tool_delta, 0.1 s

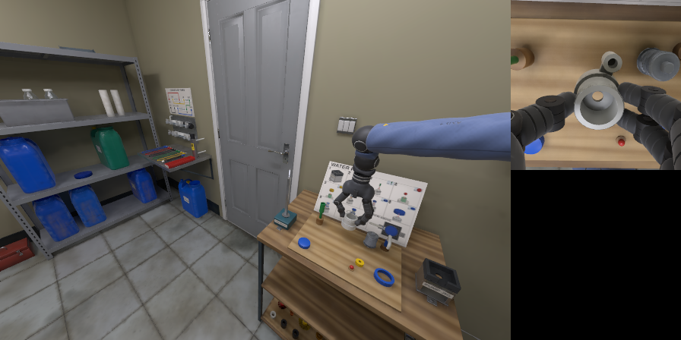R 411 498 584, 2 100 0, 76 -1 -65, 39, tips 0 -30 176, 15 31 178, -15 32 178. Base. Camera 640, 0 42 91, 100 0 0

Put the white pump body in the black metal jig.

R499537473500499547485t500519494i500484495m500484496 B500500500
